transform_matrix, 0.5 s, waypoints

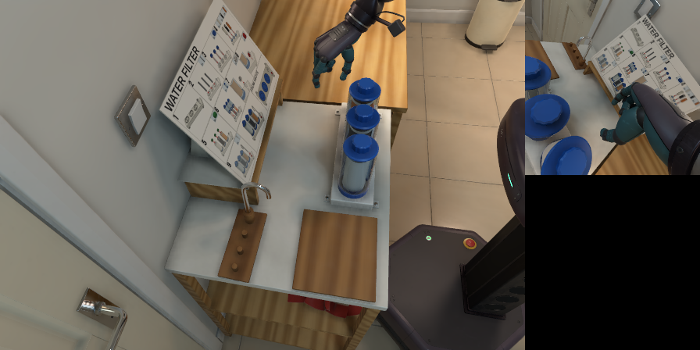R 519 -166 245, 4 2 -100, 85 52 4, 36, tips 14 12 124, 15 82 125, 6 44 74, -10 40 66, -21 39 60. Base. Camera 484 546 868, 19 -54 -82, -98 -20 -9
matrix: -0.521 0.853 0.038 0.519 0.854 0.521 0.015 -0.166 -0.007 0.041 -0.999 0.245; gripper: 0.036; thumb: 0.014 0.012 0.124; index: 0.015 0.082 0.125; middle: 0.006 0.044 0.074; ring: -0.010 0.040 0.066; little: -0.021 0.039 0.060
base: 0.000 0.000 0.000

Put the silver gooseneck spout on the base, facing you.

matrix: -0.276 0.961 0.016 0.600 0.961 0.276 0.000 -0.027 -0.005 0.015 -1.000 0.250; gripper: 0.047; thumb: 0.015 0.003 0.124; index: 0.015 0.091 0.125
